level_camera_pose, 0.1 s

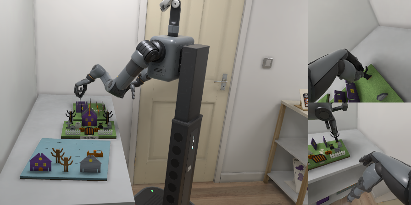R -139 686 2140, -19 85 -50, -86 10 50, 96, tips 17 -13 122, 29 106 123, 6 107 125, -18 107 121. L -451 673 2036, -5 100 -3, 99 6 12, 0, tips 17 -40 123, 24 -55 124, 6 -52 124, -14 -43 56. Base. Camera 764, 3 32 95, 100 -9 0
R465672785481585450414510550096t500500500i500500500m500500500r500500500 L387668759495600497599506512000t500500500i500500500m500500500r500500500 B500500500

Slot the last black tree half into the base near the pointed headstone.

R465672785481585451414510550096 L387670759495600497599506512000t504474488i499514493m500514492
